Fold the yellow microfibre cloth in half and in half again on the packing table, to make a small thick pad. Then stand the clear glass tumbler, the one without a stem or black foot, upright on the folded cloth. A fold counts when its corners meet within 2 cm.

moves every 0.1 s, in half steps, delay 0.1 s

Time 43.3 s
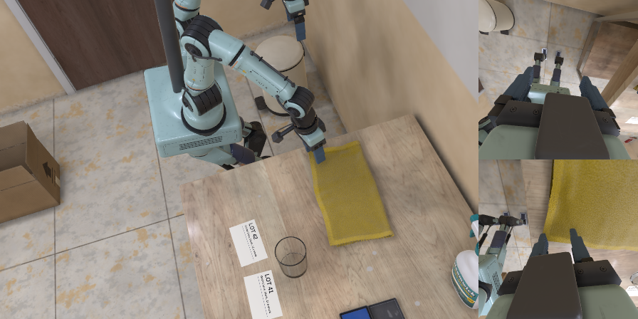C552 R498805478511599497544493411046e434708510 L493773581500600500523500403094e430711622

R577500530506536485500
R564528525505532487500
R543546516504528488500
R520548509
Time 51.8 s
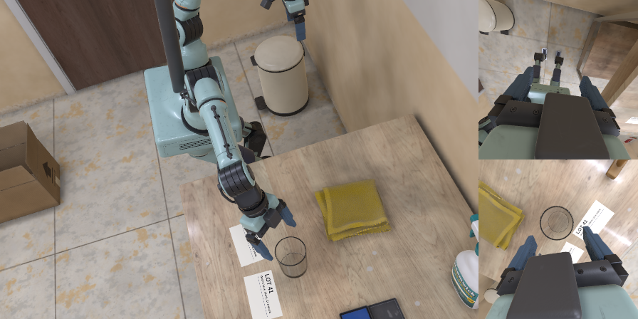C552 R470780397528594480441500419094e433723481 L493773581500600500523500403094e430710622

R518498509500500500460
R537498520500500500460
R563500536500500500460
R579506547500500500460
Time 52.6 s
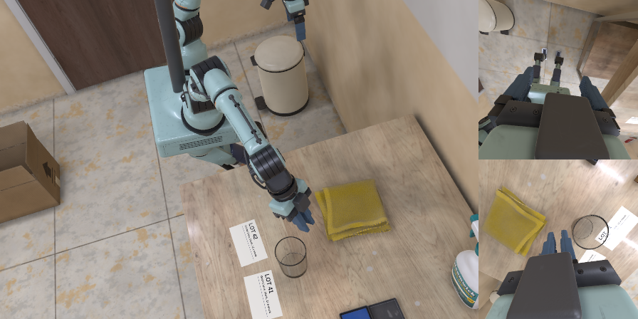C552 R489783409528594480441500419014e438721486 L493773581500600500523500403094e430710622

R587566553e519510499
R577576547
R555582536
R535580523
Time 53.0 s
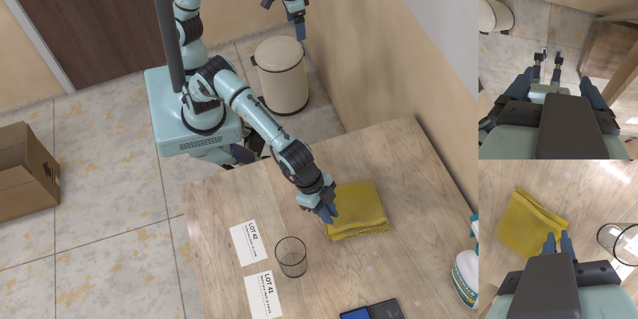C552 R504794417528594480441500419014e441722486 L493773581500600500523500403094e430711622

R518566512
R507550504
R502528501
R501512498
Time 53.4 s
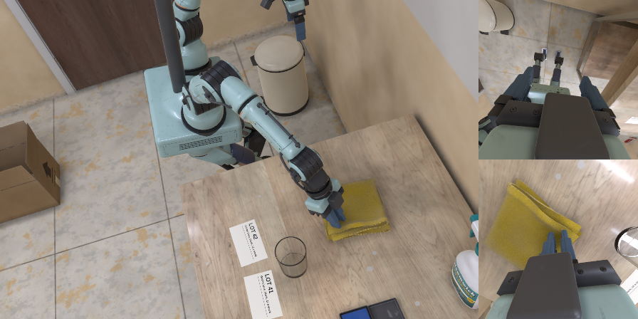C552 R507805420528594480441500419014e444725484 L493773581500600500523500403094e430711622

R503502495
R505500491
R506500489
R506500489
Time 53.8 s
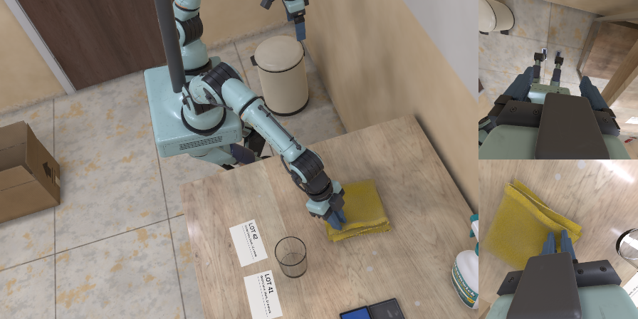C552 R508806419528594480441500419014e444726483 L493773581500600500523500403094e430711622

R504500493
hold
hold
hold
R502490501499492502514
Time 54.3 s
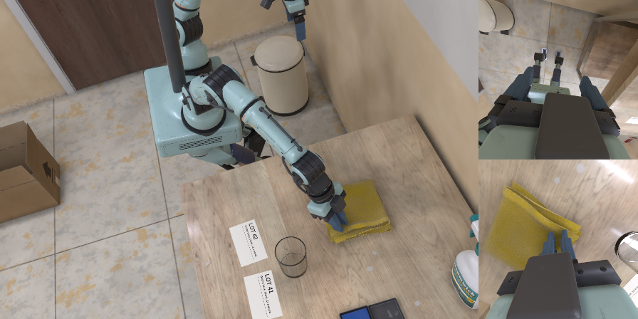C552 R508806418528594480441500419014e445727483 L493773581500600500523500403094e430711622

R502480501501484503500
R504476497502474505500
R503478495502466505500
R504486493502460505500
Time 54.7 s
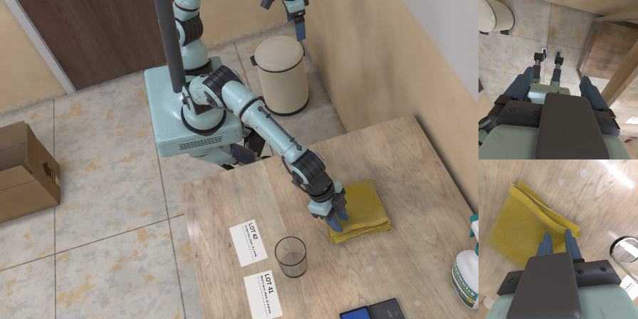C552 R509803417528595483449499414028e445727482 L493773581500600500523500403094e430711622

R505490491502458505500
R503496490502458505500
R505500491502458505500
R502504492502458505500
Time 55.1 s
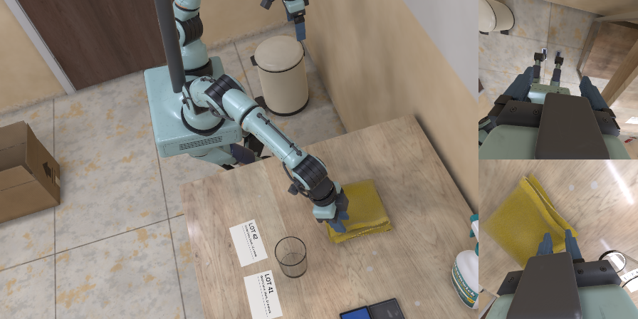C552 R509801416528596491472499404028e445731478 L493773581500600500523500403094e430711622

R504506493502458505500
R502510492502460505500
R502516492502462505500
R503524495502472505500
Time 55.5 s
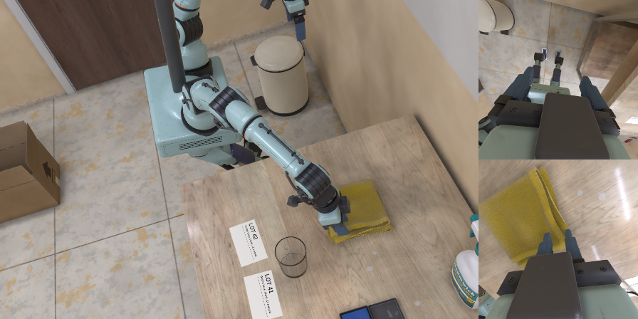C552 R510803415526597499497500400028e447738473 L493773581500600500523500403094e430711622

R501526498
R502520501
R500510500
hold
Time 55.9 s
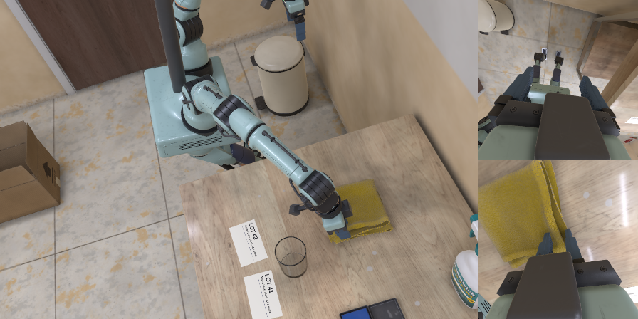C552 R510806414524597502506500400028e448743471 L493773581500600500523500403094e430711622

hold
hold
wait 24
R500500500500500500493
hold
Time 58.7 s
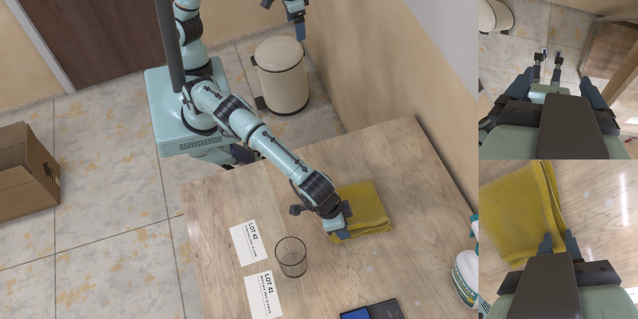C552 R510807414524597501506500400028e448743471 L493773581500600500523500403094e430711622

R500500500500500500493
hold
R500500500500500500494
hold
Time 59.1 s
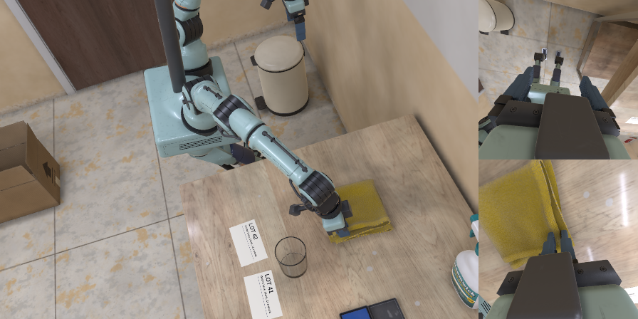C552 R510807414524597501506500400006e448743471 L493773581500600500523500403094e430711622

R500500500500500500497
hold
hold
R499490502
R498474504500500500497
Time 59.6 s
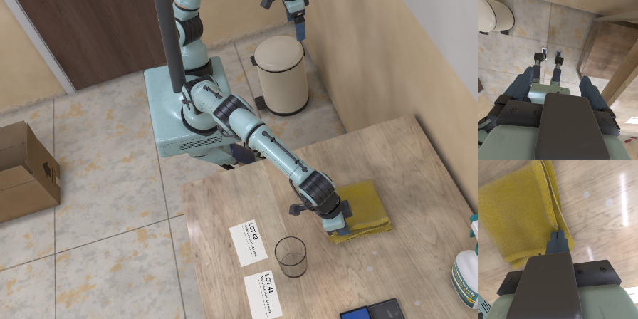C552 R510806414524597501506500400003e448743471 L493773581500600500523500403094e430711622

R500458504
R501450503
R504460497
R506480489
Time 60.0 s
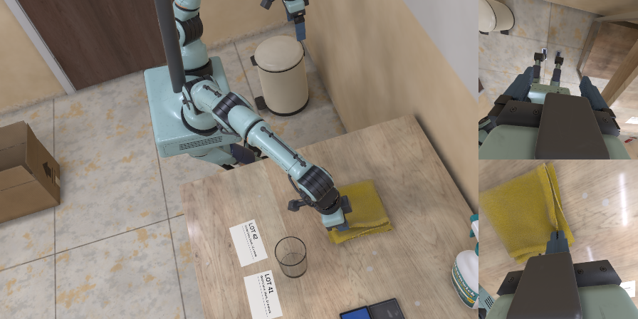C552 R510801415524597501506500400003e448741472 L493773581500600500523500403094e430711622

R507504483
R508522484
R506532489
R504534493
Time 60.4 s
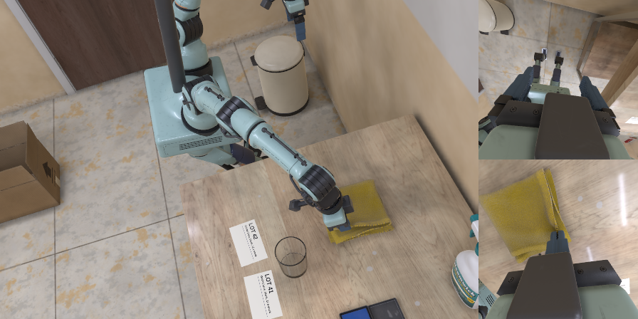C552 R511799413524597502506500400003e450745470 L493773581500600500523500403094e430711622

R500526496
hold
hold
hold
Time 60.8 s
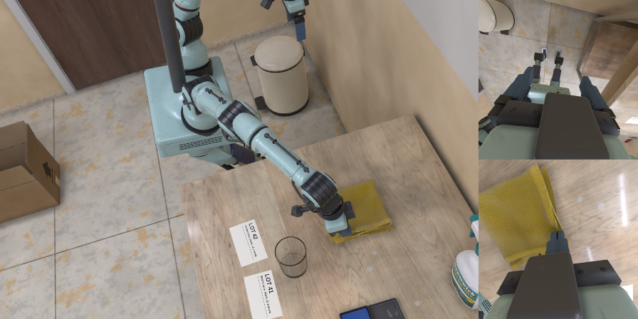C552 R511804412524597501506500400003e451747470 L493773581500600500523500403094e430711622

hold
R501492498500500500540
R500482496500500500540
R501468494500500500540
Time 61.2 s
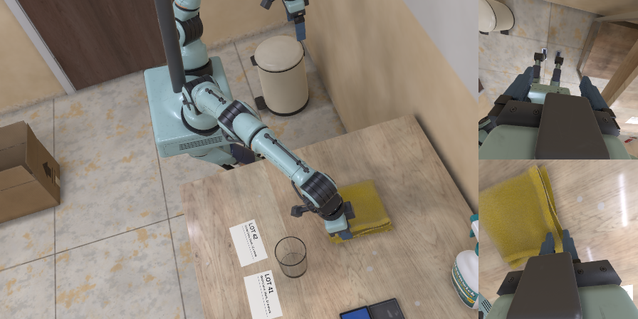C552 R511804412524597501506500400035e451747469 L493773581500600500523500403094e430711622

R501456494500502500540
R497446494501508498534
R486440492499516497500
R459432487498528495500
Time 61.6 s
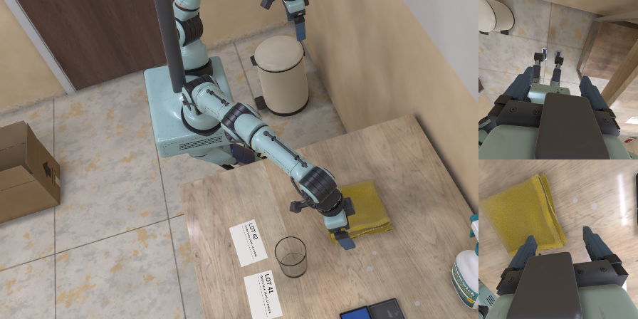C552 R511796410525597501503500400094e452750469 L493773581500600500523500403094e430711622

R432426482498538495500
R408428476498546495500
R394438473498548495500
R385450469498548492500
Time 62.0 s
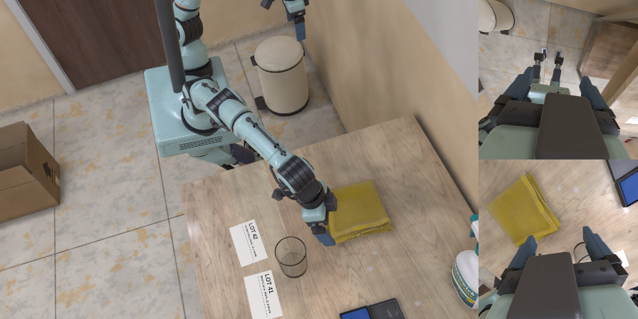C552 R500784407527596494481499402094e445738472 L493773581500600500523500403094e430711622

R382462467498548492500
R383476465498546492500
R392490465498544495500
R418508470500536496500
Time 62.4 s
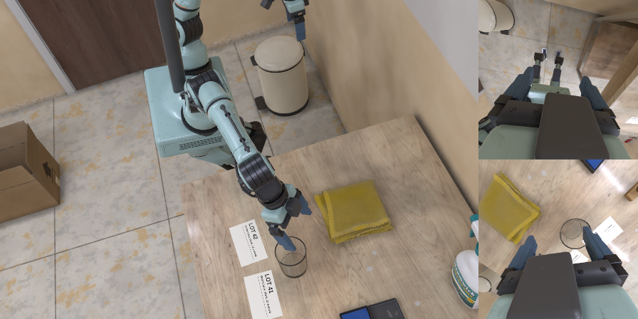C552 R480778401529595485454499411094e435726479 L493773581500600500523500403094e430711622

R449520477499526497500
R476518485
R492510494498506499500
R498502499500502500500
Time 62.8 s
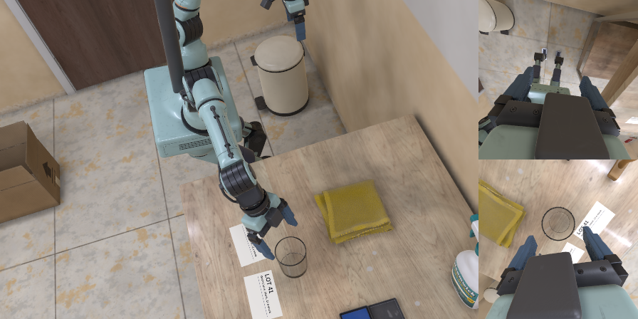C552 R471780398528594480442500419094e432723481 L493773581500600500523500403094e430711622

hold
R500500500
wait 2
R506522497
R514542491e497512485
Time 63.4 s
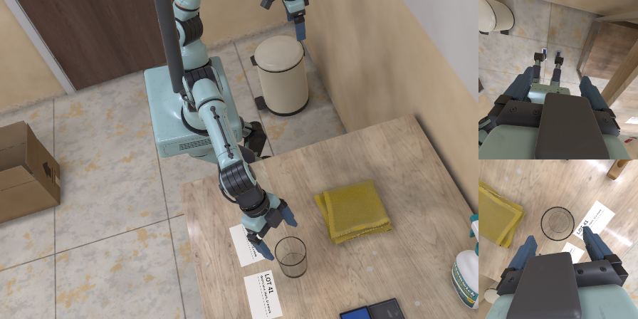C552 R471780398528594480441500419094e432723481 L493773581500600500523500403094e430711622

R518564487
R519568485
R519568485
R518560487
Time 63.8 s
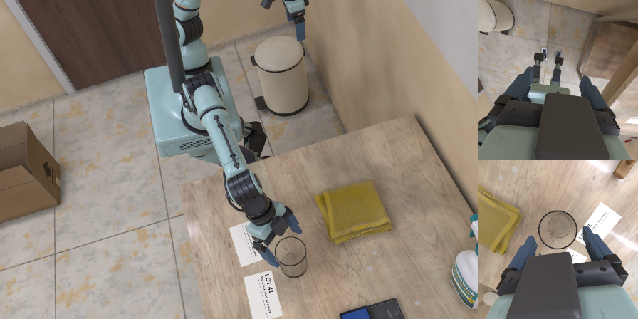C552 R473789396528594480441500419094e432726478 L493773581500600500523500403094e430710622

R517552489
R514546491
R511538492
R508530493
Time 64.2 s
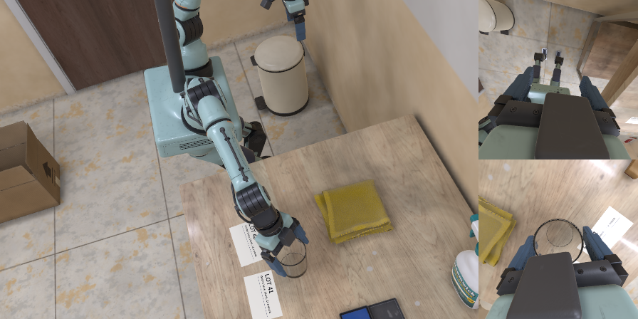C552 R476799394528594480441500419094e433730474 L493773581500600500523500403094e430710622

R505518496
hold
hold
hold
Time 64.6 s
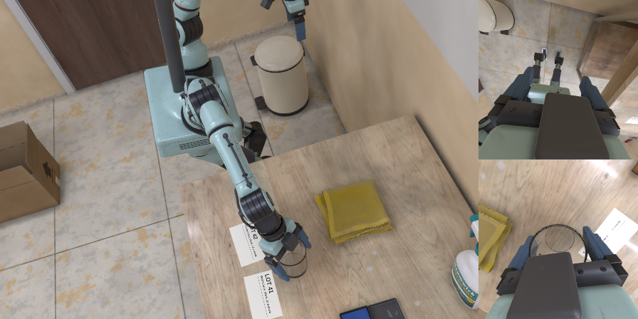C552 R477803393528594480441500419094e434732473 L493773581500600500523500403094e430710622

R500500500500500500493
hold
hold
R500498500500500500493
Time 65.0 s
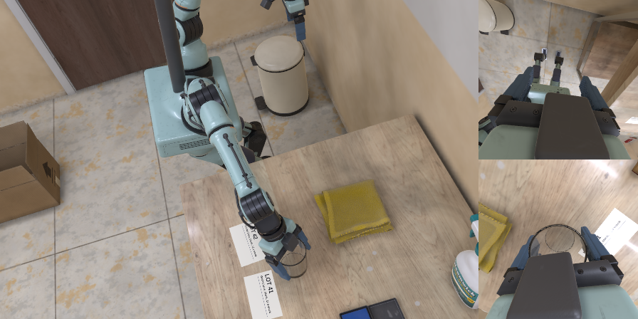C552 R477803393528594480441500419087e434732473 L493773581500600500523500403094e430710622

hold
R500498500500500500493
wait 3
R500492500
R502482501
R506464506
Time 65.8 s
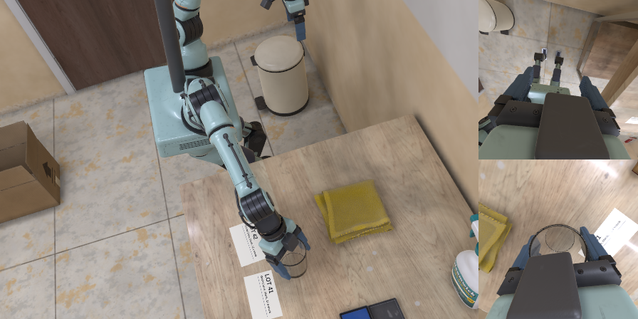C552 R477803393527594480441500419083e434732473 L493773581500600500523500403094e430710622

R516450513
R538438531
R561432548
R579436565
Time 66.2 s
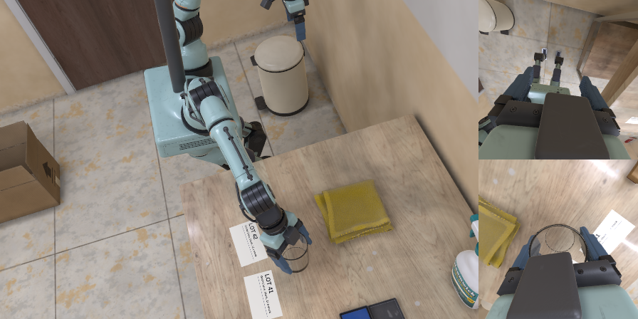C552 R480796395528594480441500419083e435730475 L493773581500600500523500403094e430710622

R590444573
R597456578
R600466580
R602476581
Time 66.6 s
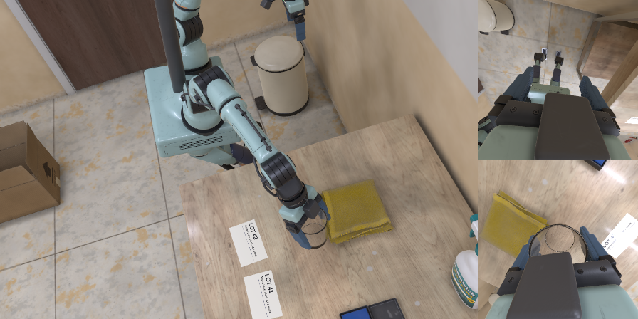C552 R494786406527594480441500419083e439725482 L493773581500600500523500403094e430710622

R602486581
R597500578
R589514572
R565526553
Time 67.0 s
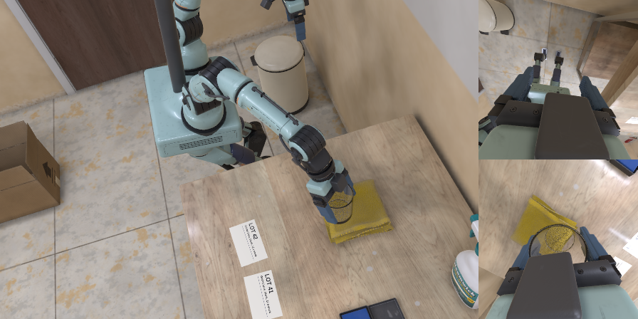C552 R512783420527594480441500419083e445723487 L493773581500600500523500403094e430710622

R541532533
R517524516
hold
hold
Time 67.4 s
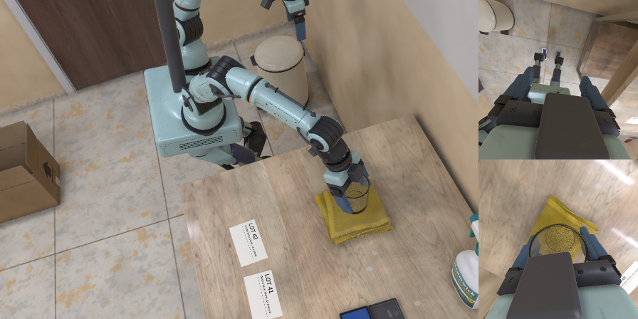C552 R521788427527594480441500419083e448725487 L493773581500600500523500403094e430710622

hold
R502498501
hold
R500508500
R500526500
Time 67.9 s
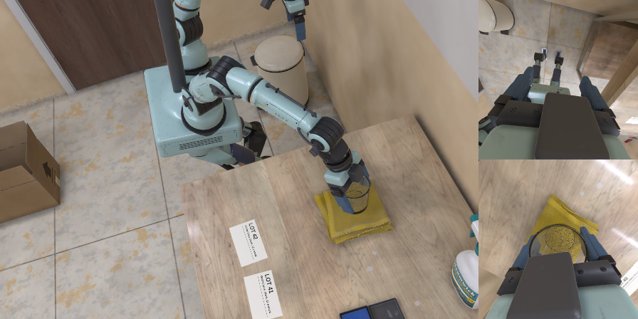C552 R521789428528594480441500419083e448725487 L493773581500600500523500403094e430710622

R498540499
R500544500e497508489
R499538502
R499530502
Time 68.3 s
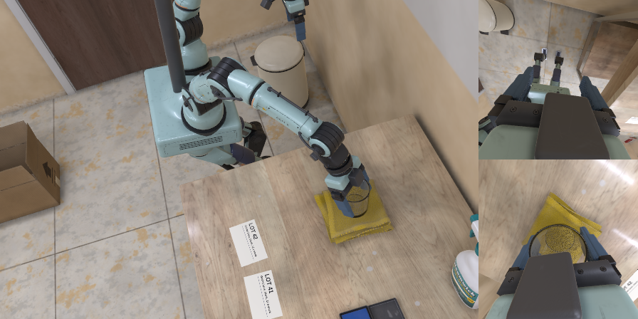C552 R521794427527594480441500419083e448725486 L493773581500600500523500403094e430710622

R499518502
R500508500
hold
hold
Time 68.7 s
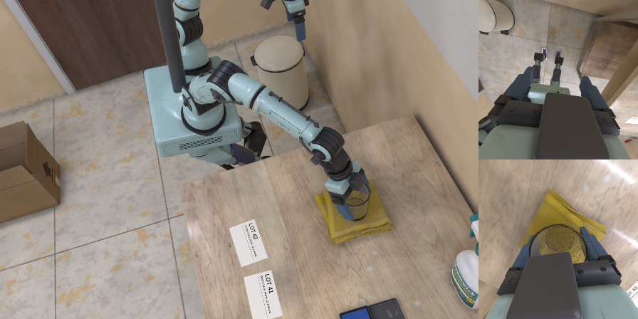C552 R521798428528594480441500419083e448726485 L493773581500600500523500403094e430710622

hold
R500502500500500500511
hold
hold
